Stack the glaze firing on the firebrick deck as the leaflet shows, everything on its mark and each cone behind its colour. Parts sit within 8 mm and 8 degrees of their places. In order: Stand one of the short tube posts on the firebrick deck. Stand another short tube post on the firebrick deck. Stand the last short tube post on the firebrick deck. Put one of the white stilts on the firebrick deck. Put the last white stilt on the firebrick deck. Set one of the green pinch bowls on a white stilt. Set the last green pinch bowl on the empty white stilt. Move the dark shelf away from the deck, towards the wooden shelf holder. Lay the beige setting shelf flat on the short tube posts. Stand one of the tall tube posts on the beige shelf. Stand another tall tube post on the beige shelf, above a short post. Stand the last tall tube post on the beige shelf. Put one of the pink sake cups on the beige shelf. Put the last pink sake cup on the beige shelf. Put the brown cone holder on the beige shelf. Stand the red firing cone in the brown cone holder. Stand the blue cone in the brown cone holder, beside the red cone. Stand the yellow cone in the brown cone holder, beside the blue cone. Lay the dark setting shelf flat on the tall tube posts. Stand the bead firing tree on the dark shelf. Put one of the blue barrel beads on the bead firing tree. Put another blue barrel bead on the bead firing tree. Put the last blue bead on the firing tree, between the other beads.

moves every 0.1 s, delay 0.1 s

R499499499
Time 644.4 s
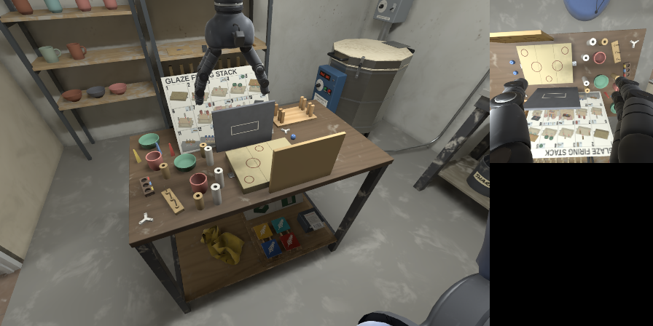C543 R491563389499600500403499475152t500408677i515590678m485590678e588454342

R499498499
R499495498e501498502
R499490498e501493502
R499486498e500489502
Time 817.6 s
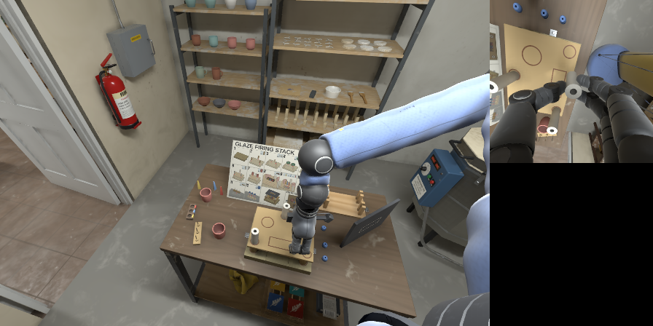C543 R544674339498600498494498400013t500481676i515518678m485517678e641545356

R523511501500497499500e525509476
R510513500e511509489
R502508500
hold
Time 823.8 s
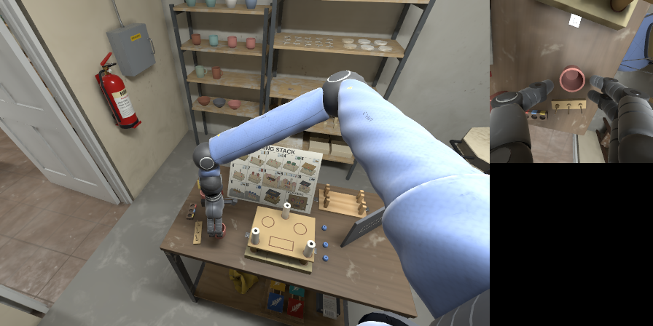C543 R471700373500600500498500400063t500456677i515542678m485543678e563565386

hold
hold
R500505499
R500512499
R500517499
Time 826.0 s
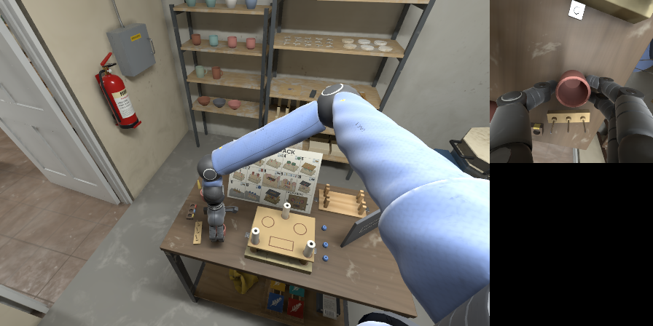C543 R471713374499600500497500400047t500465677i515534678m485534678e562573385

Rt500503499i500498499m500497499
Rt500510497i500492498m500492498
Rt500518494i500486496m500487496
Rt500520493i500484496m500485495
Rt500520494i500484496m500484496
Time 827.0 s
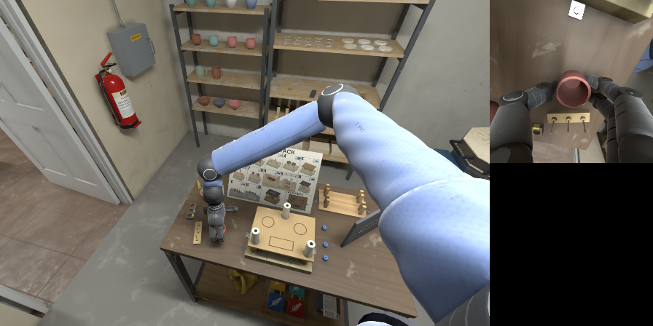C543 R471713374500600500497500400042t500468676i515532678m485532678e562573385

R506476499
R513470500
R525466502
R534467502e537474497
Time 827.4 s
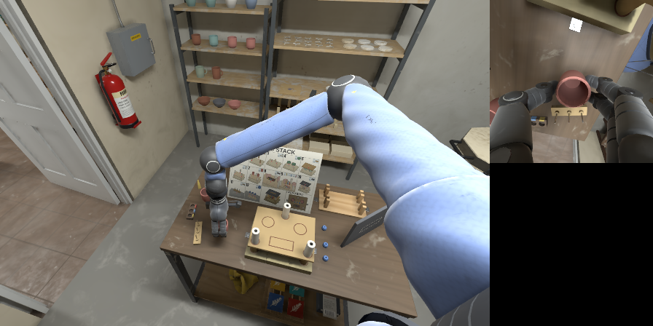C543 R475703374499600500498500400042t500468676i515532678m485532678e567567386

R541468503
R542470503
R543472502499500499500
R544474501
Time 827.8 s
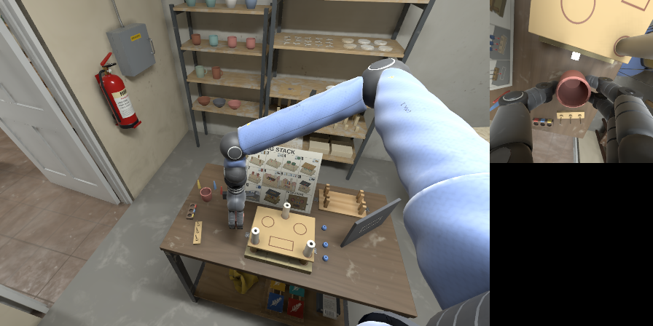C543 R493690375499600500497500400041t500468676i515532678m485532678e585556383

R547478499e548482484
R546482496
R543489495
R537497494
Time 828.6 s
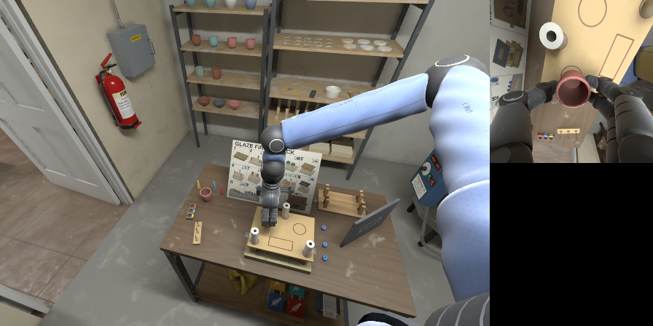C543 R521685374499600499497499400041t500468676i515532678m485532678e616551372

hold
R500498498
hold
hold
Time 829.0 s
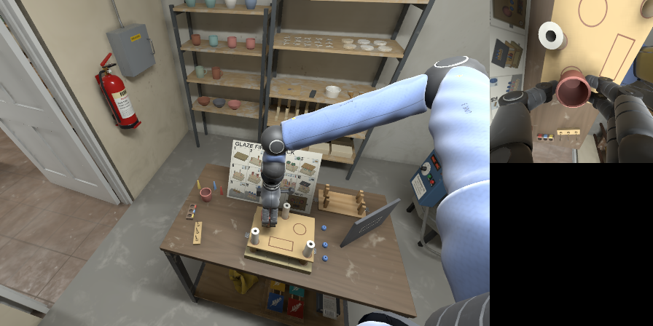C543 R521685374499600499497499400041t500468676i515532678m485532678e616551372

R500499499
R500500499
R500502500
R500503499
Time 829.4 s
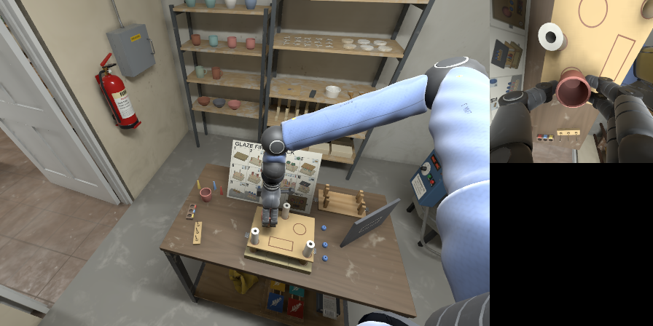C543 R521686374499600499497499400041t500468676i515532678m485532678e616552372

R500503499
R499502499
R499501499e500500501
R499501498
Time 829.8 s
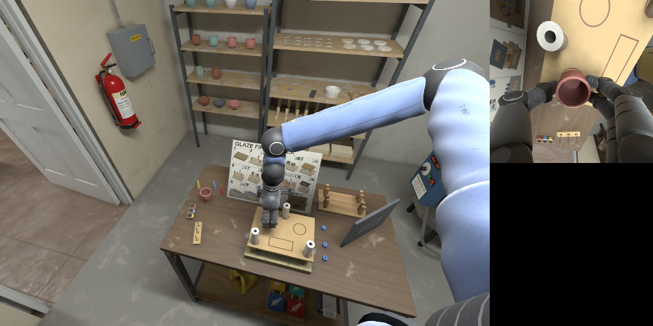C543 R521688374499600499497499400041t500468676i515532678m485532678e616553372

R499501498
R499500499
R499500499
R499501499
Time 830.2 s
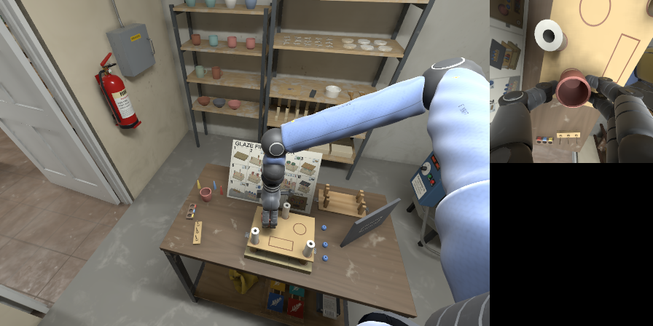C543 R522688374500600499497499400041t500468676i515532678m485532678e616552372

R499498499
hold
hold
hold
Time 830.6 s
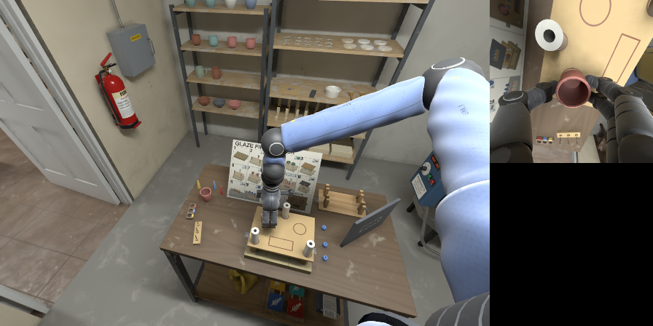C543 R521688374499600499497499400041t500468676i515532678m485532678e616552372

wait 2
R500499498t500516496i500487497m500486496
Rt500507499i500494499m500494499
Rt500499500i500501500m500501500
R499499499t500498500i500502500m500502500
Rt500497500i500503500m500503500
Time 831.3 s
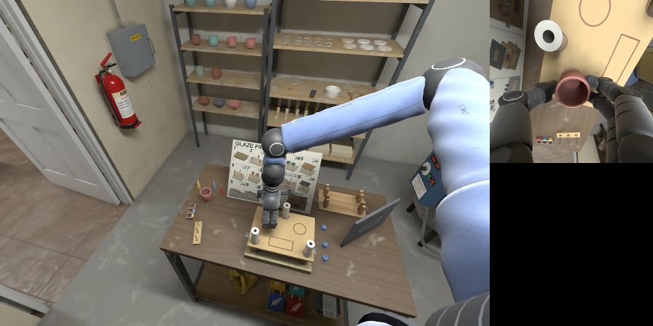C543 R522688374499600499497499400044t500466676i515533678m485533678e616552372

Rt500497500i500504500m500504500
Rt500495500i500506500m500506500
Rt500495500i500504500
hold
Rm500501500
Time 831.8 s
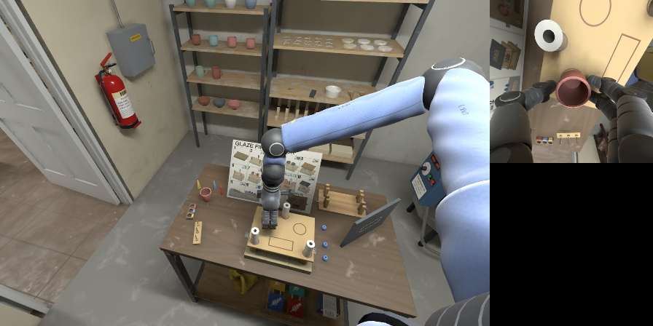C543 R522688374499600499497499400055t500461676i515539678m485538678e616552372

hold
hold
R499489499t500497500i500503500m500503500
R498478500
R493472503t500497500
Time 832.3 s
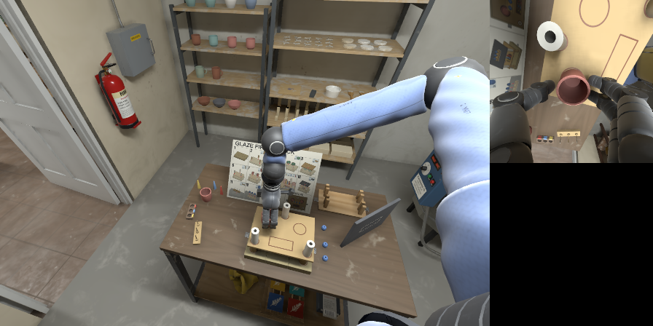C543 R521685374499600500497500400059t500458676i515540678m485540678e616552372

R486471507
R472480516e476487511
R462492523
R457502527
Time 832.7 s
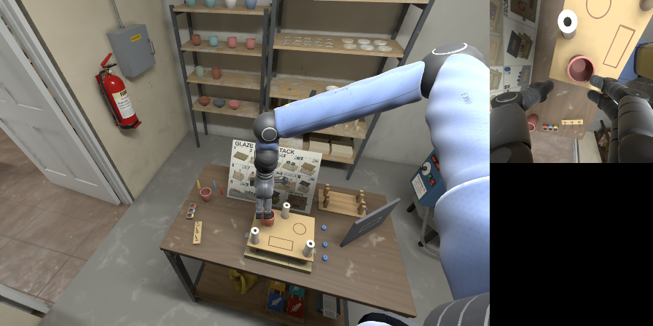C543 R513676380499600500497500400063t500456676i515542678m485542678e611545375

R457507528
R458509527
R459509526
R460510526e460509511
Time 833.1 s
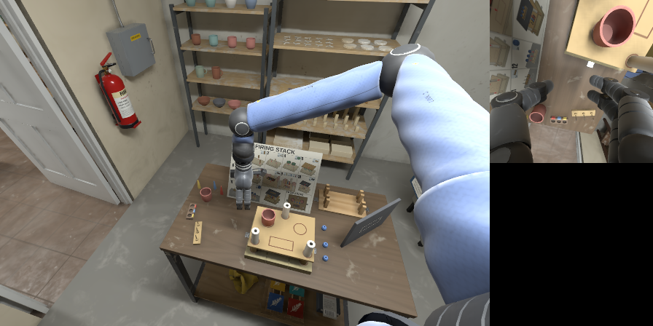C543 R496680392500600499498499400063t500456676i515542678m485542678e593548381

R459511527e458509510
R459511527
R459511527
R459511528
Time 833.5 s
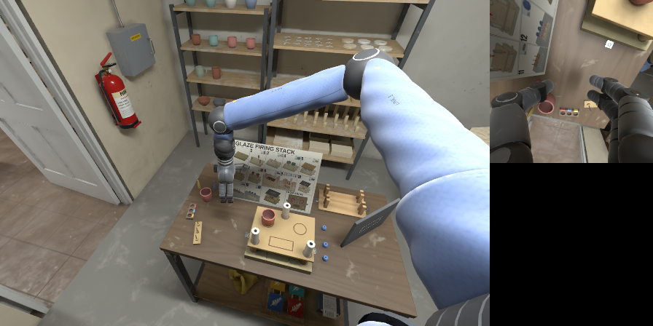C543 R478685405500600499498499400063t500456676i515542678m485542678e574551385

R460511527
R460512527e454513502
R460514525e452513500
R465516523
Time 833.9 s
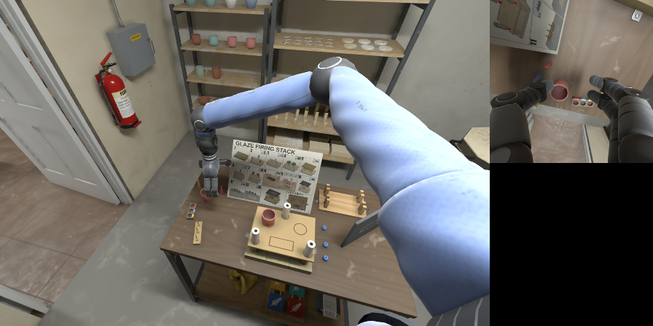C543 R461691417500600499498499400063t500456676i515542678m485542678e555556387

R472516519
R482516512
R490514505
R496508502
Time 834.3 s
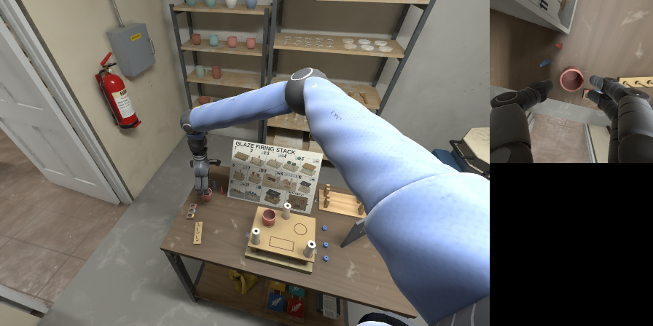C543 R451698424500600499498499400063t500456676i515542678m485542678e540563386

hold
hold
hold
hold
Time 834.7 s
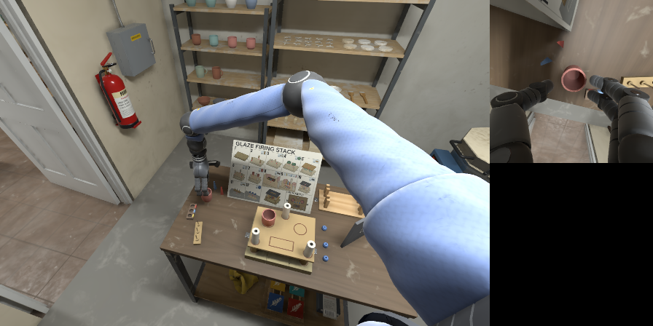C543 R450700425500600500498500400063t500456676i515542678m485542678e538564386

hold
hold
R501499498
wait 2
R499499499
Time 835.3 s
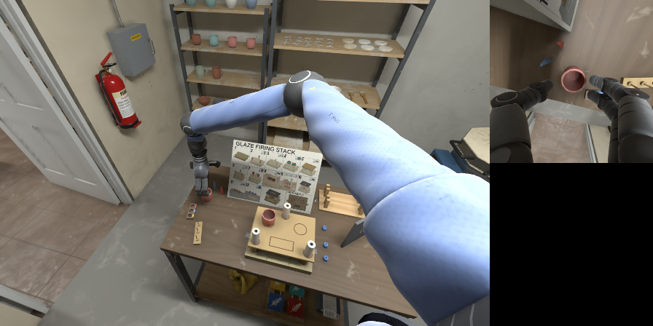C543 R451700425500600500498500400063t500456676i515542678m485542678e538564386

hold
R499502498
R499508497
R499514497
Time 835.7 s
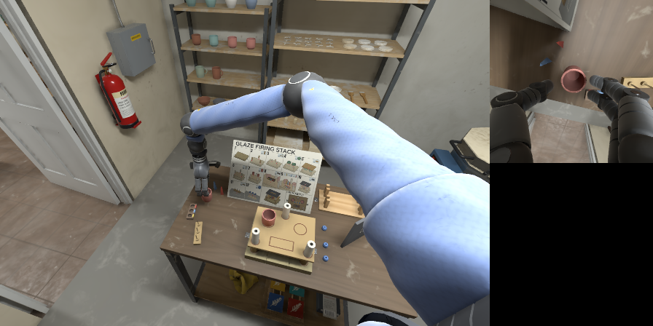C543 R451701425500600500498500400063t500456676i515542678m485542678e538565386

R499518498500501499500
R499518499
R499517498
R499514498
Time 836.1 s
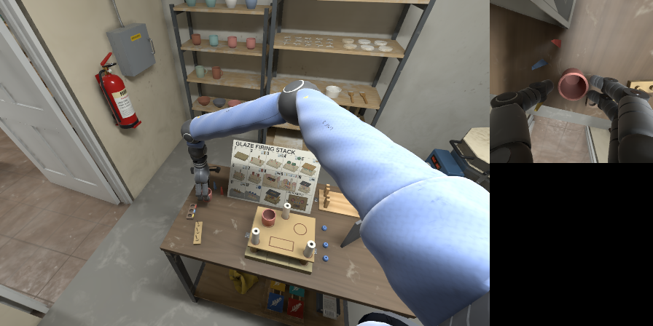C543 R451709425501600500497500400063t500456676i515542678m485542678e535570385

R499509499
R499505499
hold
hold
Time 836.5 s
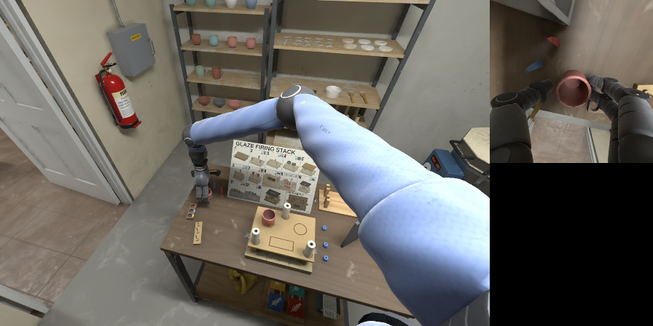C543 R450713425501600500497500400063t500456676i515542678m485542678e534574384

hold
Rt500505500i500495500m500495500
hold
Rm500495500
Rt500505500i500495500m500495500
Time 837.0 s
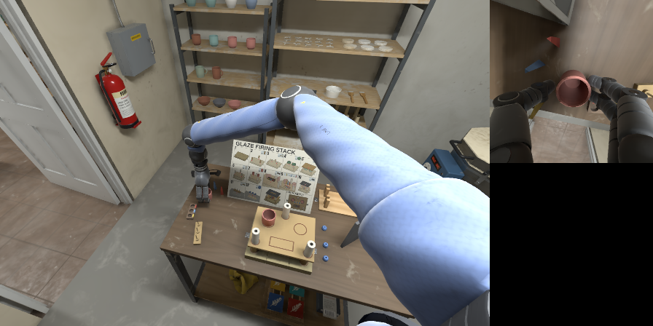C543 R450713425501600500497500400056t500460676i515538678m485538678e534574384

Rt500505500i500495500m500495500
Rt500505500m500495500
Rt500505500i500495500m500495500
Rt500505500i500495500m500495500
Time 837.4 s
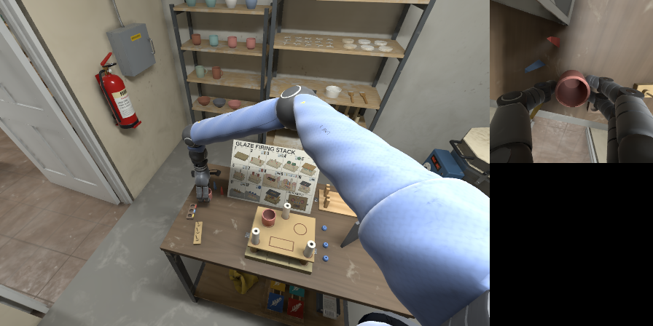C543 R450713425501600500497500400045t500466677i515534678m485533678e534574384

Rt500501500i500500501m500499500
Rt500507498i500495499m500494498
Rt500515496i500489497m500489497
Rt500520493i500485495m500485495
Rt500519494
Rt500519494i500484496m500484496
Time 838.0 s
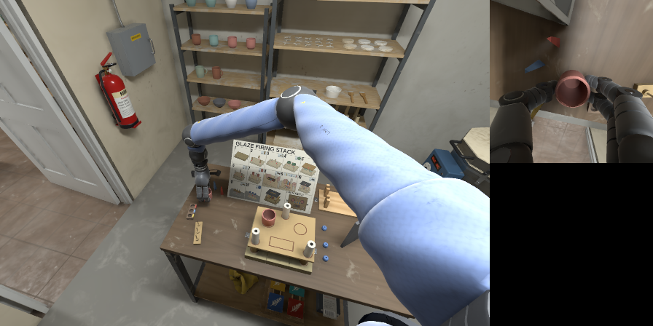C543 R450713425501600500497500400041t500468676i515532678m485531678e534574384

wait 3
R500491499
R501483498
R507475494e512484503
R514471489500499500500e521479504
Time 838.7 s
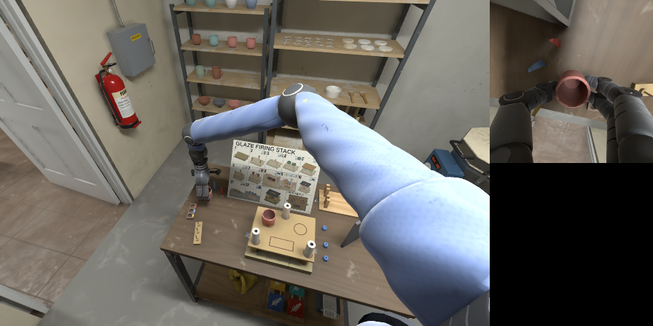C543 R451710424501600500497500400040t500468676i515532678m485531678e536572384

R526469483500498500500e533478505
R535470476500498500500e543479504
R540473473499498500500e546480502
R541474473499498500500e546482500
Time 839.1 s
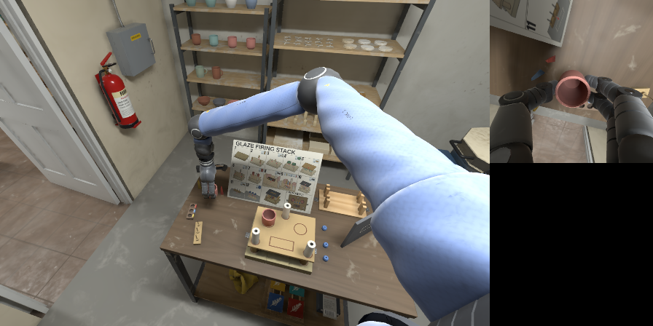C543 R461698417500600501499501400040t500468676i515532678m485531678e551561387

R542476472499497499500
R541476472
R541477472499498499500
R541476472499498499500
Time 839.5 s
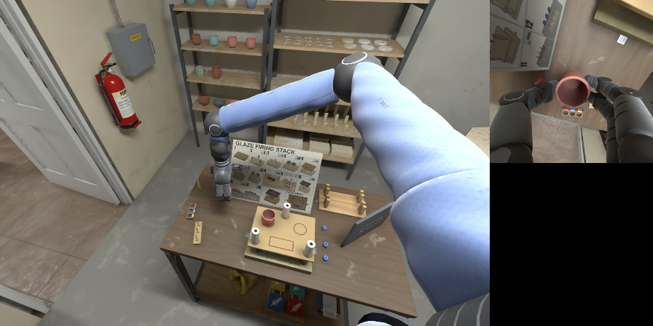C543 R479688406500600501502501400040t500468676i515532678m485531678e571553386

R542477471499498499500e544485490
R541477472499498499500e542483489
R542477472499497499500e545486486
R541477472e546487484
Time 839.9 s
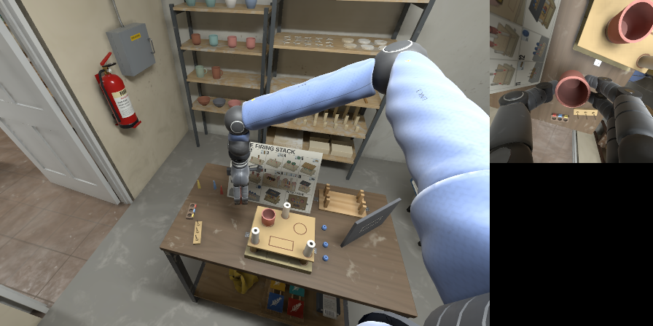C543 R497679394500600501505501400040t500468676i515532678m485531678e591546382

R543481470499498499500e546490482
R543481471499498499500e546488480
R544489470499498499500e546496478
R545494470499498499500e547499476
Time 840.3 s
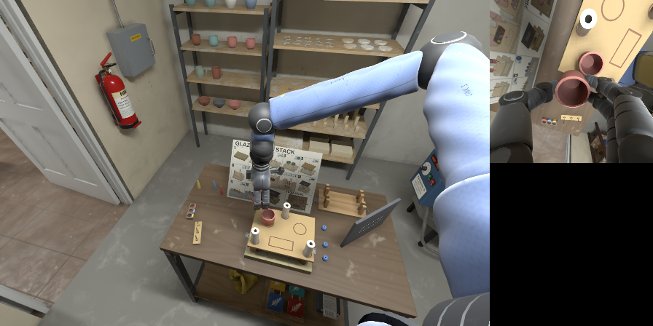C543 R515670382500600501508501400040t500468676i515532678m485531678e610540374

R546498471499497499500e546502474
R547502473e547505471
R548508478499498499500e548510468
R547514485499498500500e544511467
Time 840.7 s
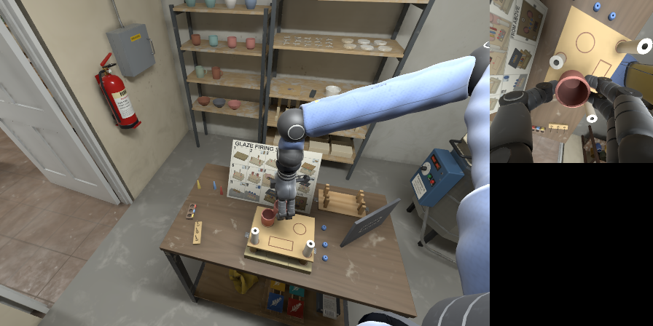C543 R534670369500600500512500401040t500468676i515532678m485531678e631540363

R540522491499498500500e535516472
R529526497500498499500e524517481
R516525499e510515492
R506519500e504511497
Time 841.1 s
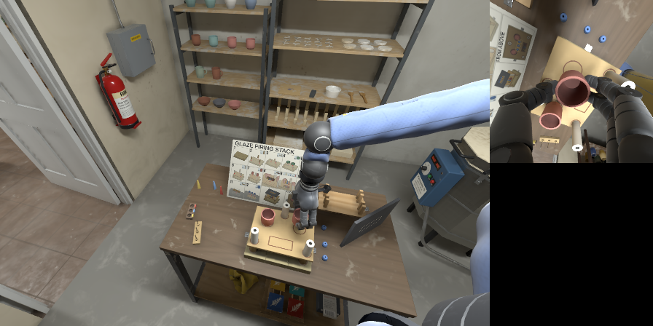C543 R551679366500600500515500401040t500468676i515532678m485531678e645546353

R501510499e502508498
R500502498e504503497
hold
hold
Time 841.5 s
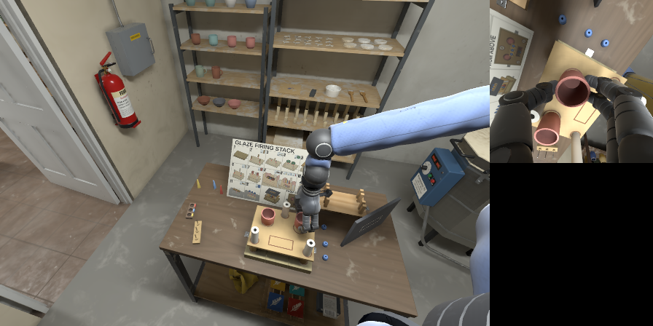C543 R553684366501600500515499401040t500468676i515532678m485531678e646549352

R499500498
R497500499
R496502499
R496504498
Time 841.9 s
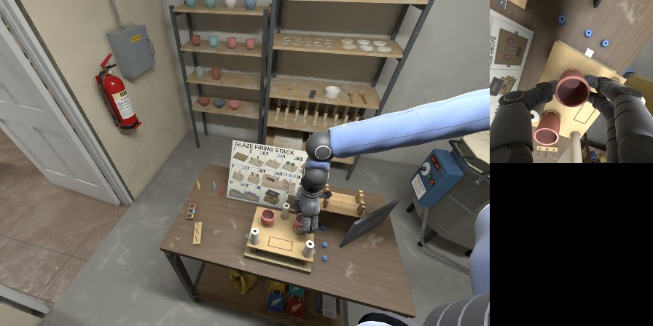C543 R553686366501600500515500401040t500468676i515532678m485531678e645550352

R498504498500500501500
R499503498
R499502499
R499501499
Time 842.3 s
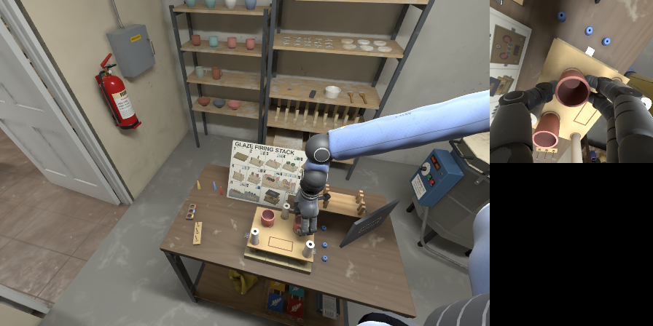C543 R553688366500600500515500401040t500468676i515532678m485531678e645551352

R499500499
R499500499
R499501499
R499501499
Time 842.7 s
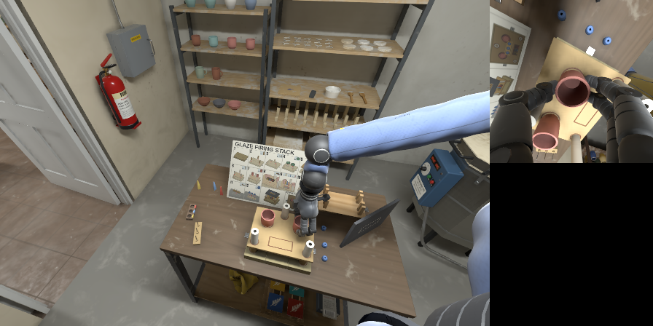C543 R552689366500600500515500401040t500468676i515532678m485531678e645552353

R499498499
R500498498
hold
hold
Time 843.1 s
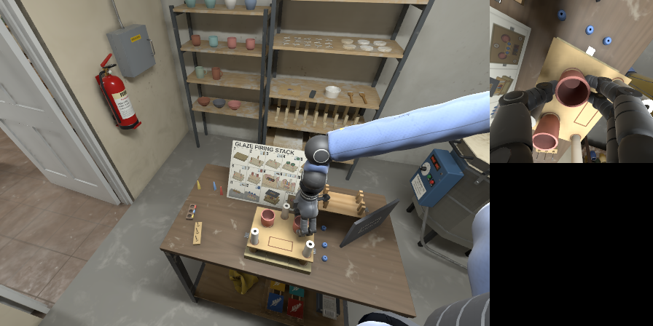C543 R552689366500600500515500401040t500468676i515532678m485531678e645552353

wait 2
R499499499t500514496i500488497m500488497
Rt500505499i500496499m500496499
Rt500499500i500501500m500501500
Rt500498500i500502500m500502500
Rt500497500i500503500m500503500
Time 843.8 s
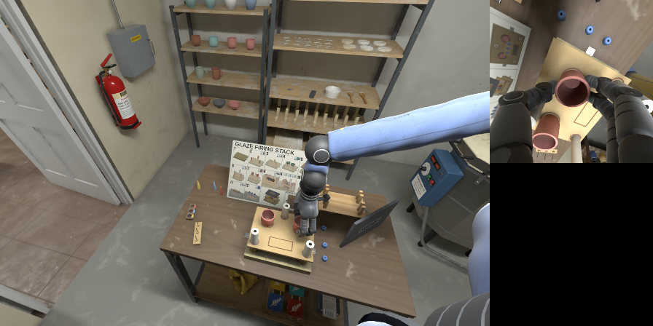C543 R552689366500600500515500401043t500467676i515533678m485532678e645552353

Rt500496500i500504500m500504500
Rt500494500i500507500m500507500
Ri500505500
Ri500503500m500503500
Rm500501500
